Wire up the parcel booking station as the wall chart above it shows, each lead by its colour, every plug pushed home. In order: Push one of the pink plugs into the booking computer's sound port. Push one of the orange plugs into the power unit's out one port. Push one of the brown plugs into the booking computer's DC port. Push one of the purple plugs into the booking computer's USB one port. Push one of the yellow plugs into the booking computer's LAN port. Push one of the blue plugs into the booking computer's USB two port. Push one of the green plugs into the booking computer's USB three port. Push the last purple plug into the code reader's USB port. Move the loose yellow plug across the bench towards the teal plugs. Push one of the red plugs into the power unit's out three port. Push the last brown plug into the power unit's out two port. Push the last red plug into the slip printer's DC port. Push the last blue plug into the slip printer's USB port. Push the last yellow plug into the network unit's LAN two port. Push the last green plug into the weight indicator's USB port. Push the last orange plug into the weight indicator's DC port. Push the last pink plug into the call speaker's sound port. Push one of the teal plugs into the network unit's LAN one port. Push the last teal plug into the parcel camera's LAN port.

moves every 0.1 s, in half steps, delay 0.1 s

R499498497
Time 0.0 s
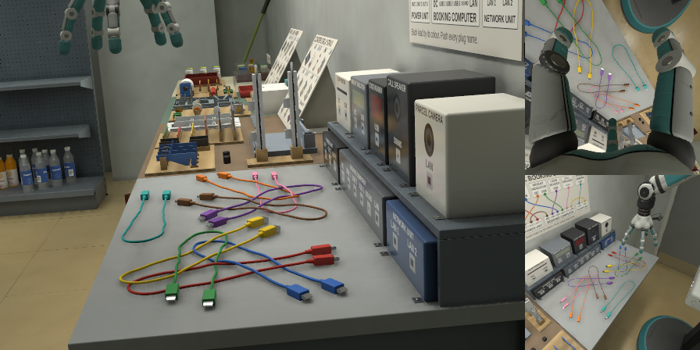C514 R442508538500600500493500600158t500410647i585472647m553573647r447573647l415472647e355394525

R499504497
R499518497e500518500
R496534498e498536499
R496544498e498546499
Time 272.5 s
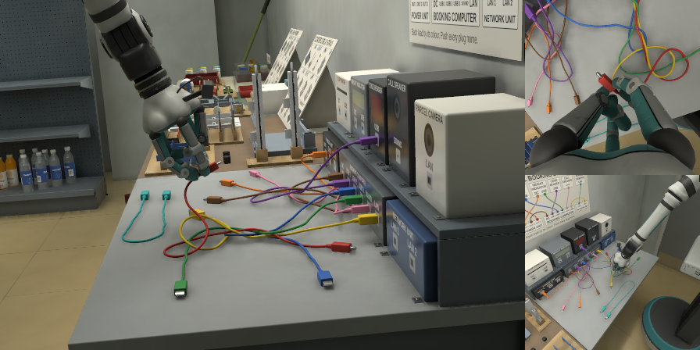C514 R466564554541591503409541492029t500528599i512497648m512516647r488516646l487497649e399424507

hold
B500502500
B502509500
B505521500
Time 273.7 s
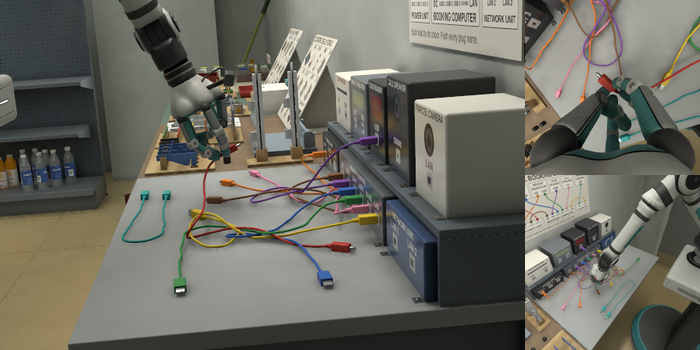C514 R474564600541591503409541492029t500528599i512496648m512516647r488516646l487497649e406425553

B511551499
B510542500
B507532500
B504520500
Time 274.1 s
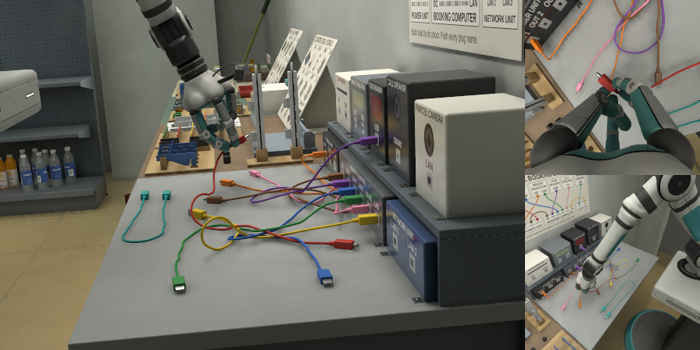C514 R477564618541591503409541493029t500528600i512496648m512516647r488516646l487497649e409424572

hold
hold
hold
hold
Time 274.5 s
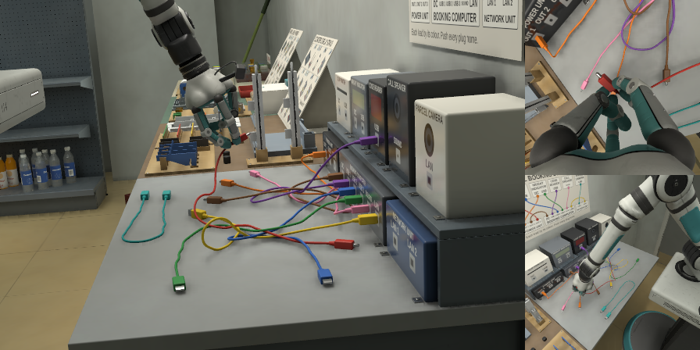C514 R477563619541591503409541493029t500528599i512496648m512516647r488516646l487497649e409424574

hold
hold
hold
hold
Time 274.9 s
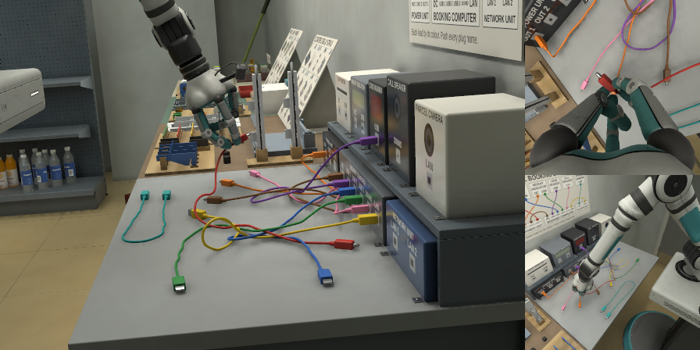C514 R477564620541591503409541493029t500528600i512496648m512516647r488516646l487497649e409425574

R504498500
R532502513501500503500
R565508526500500506500
R600516541499500508500
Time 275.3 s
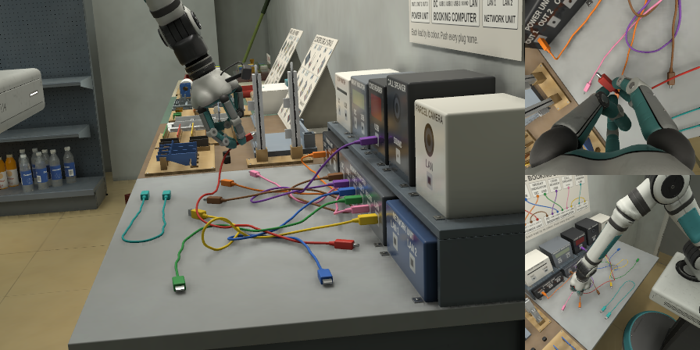C514 R484565623539592503408539493029t500528599i512496648m512516647r488516646l487497649e413428576

R615528547500500511500
R602558524500500511500
R578582493500498511500
R553572461
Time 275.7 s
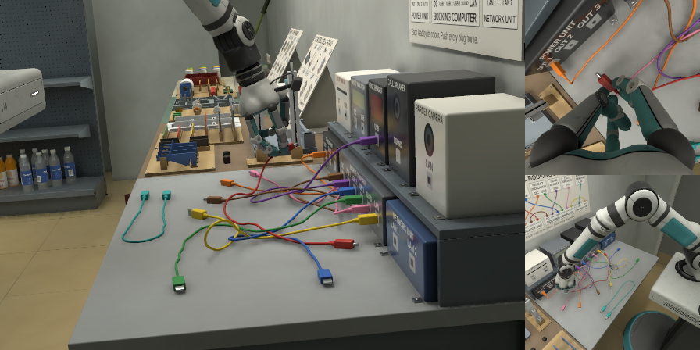C514 R505577629530595502405530492029t500528600i512496648m512516647r488516646l487497649e428446580

R535544445501500503500
R517518459
hold
hold
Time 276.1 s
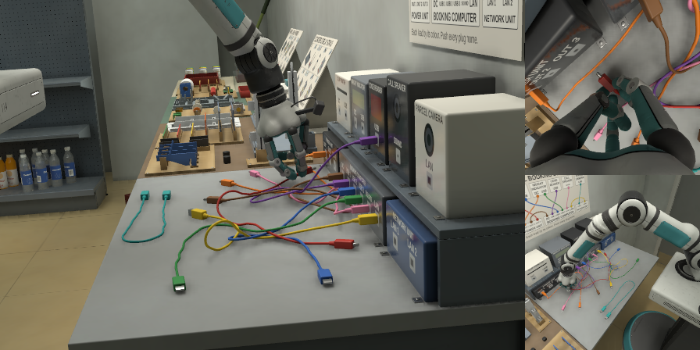C514 R510583621529596502405529492029t500528599i512496648m512516647r488516646l487497649e433450578

hold
hold
hold
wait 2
R507500503501504492500
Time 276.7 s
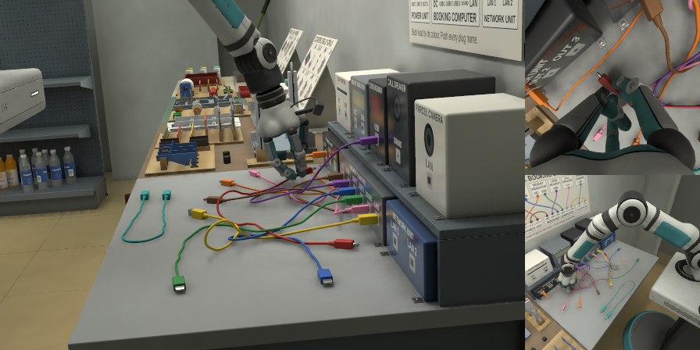C514 R510583621529596502405529492029t500528600i512496648m512516647r488516646l487497649e433450578

R519502508502508486500
R522502509502508484500
R525502508502508486500
R524502503500506489500
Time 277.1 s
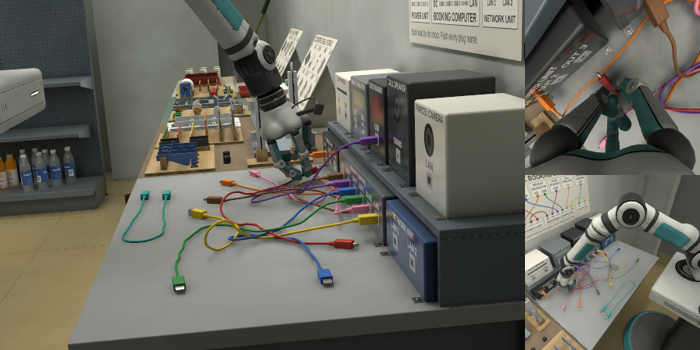C514 R514584623538593502408538497029t500528599i512496648m512516647r488516646l487497649e433453580

R523498501
R513496499
hold
hold
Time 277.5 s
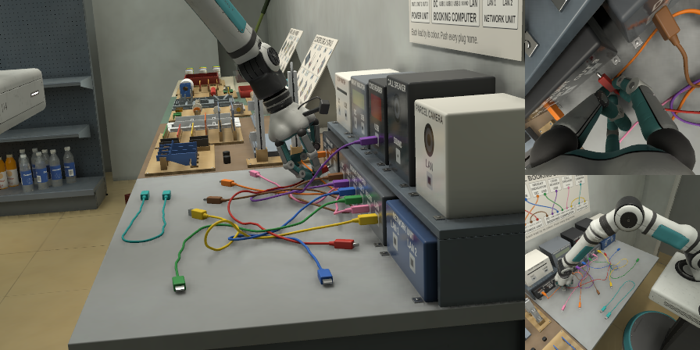C514 R518584624541591500409541499029t500528599i512496648m512516647r488516646l487497649e434455580

hold
hold
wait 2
R503498499
R506498500
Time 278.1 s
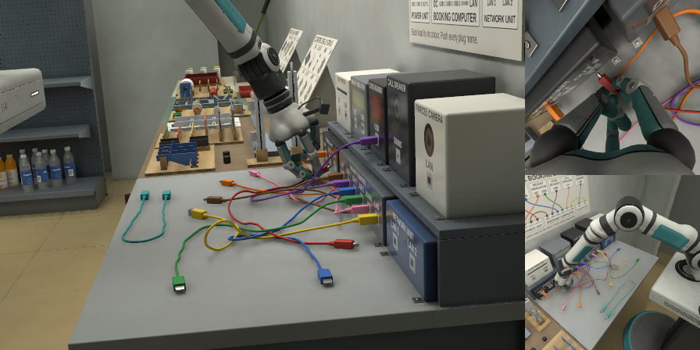C514 R518584624541591501409541499029t500528599i512496648m512516647r488516646l487497649e434455580

R511498500
R511496500
R507490499
R503484499500498500500
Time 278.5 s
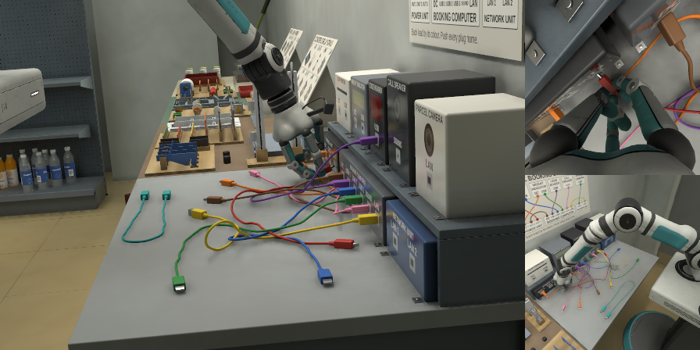C514 R520584624541591500409541499029t500528600i512498648m512516647r488516646l487498649e435456580

R503480499500496500500
R503478499500494500500
hold
hold
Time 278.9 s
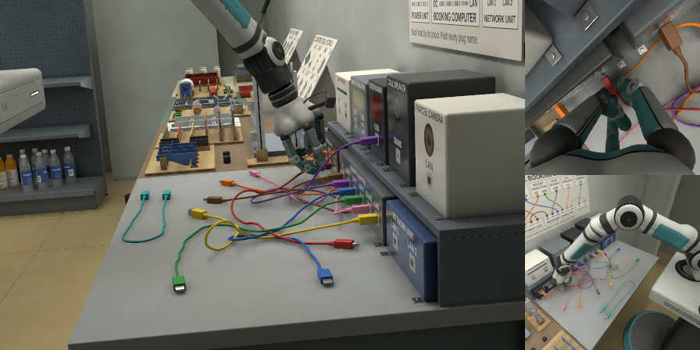C514 R521581624540591502409540496029t500528599i512498648m512516647r488516646l487499648e434454579

R500496500
hold
hold
hold
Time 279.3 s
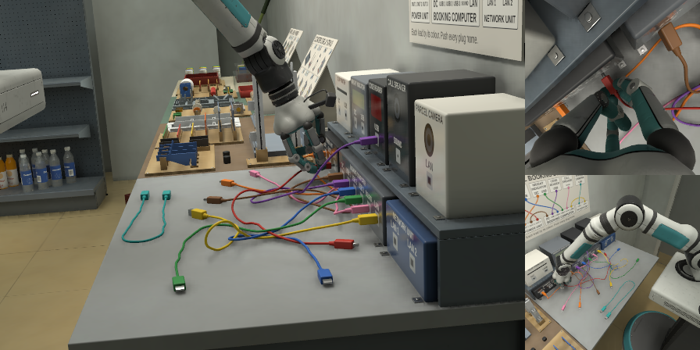C514 R521581624540591501409540496029t500528600i512498648m512516647r488516646l487499648e434454579

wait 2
Ri496497498m497495500r503495500l504495498
Ri496495498l504492498
Ri496493498l505492498
Ri494493497m497497499r503496500l508493496
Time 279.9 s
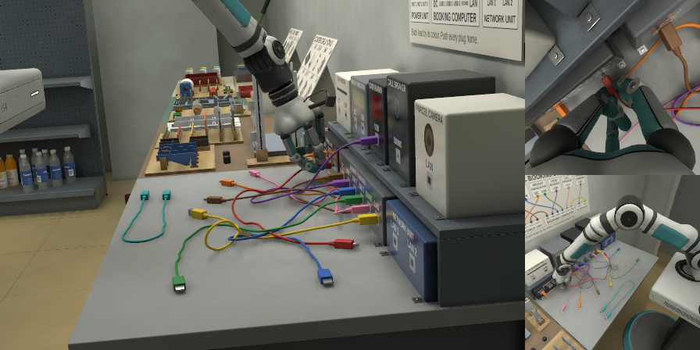C514 R521581624540592501409540496025t500528599i512497648m510513647r490513647l487496648e434454579

R501496498i491495496m495496499r504496500l510496495
Ri489498495m494496498r505496500l513499494
hold
Ri497504499m499501499r501501499l504504499
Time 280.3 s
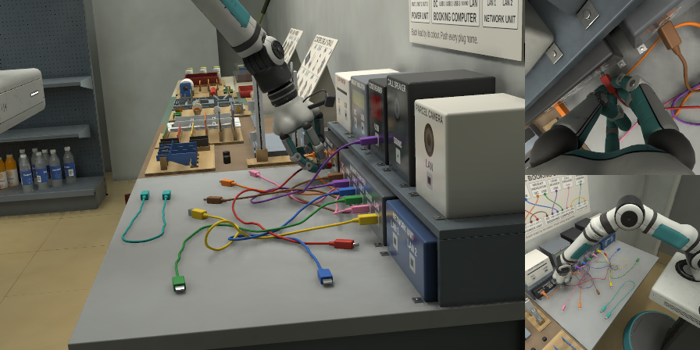C514 R520581624540592501408540496021t500528600i512493648m509511648r491511648l487493648e434454579

Ri495507497r498505500l506507496
R503496499501500498500i493509496m498503499r498506500l509509494
Ri491508495m496501498l511508493
Ri490505494m495497496r501500498l512504493
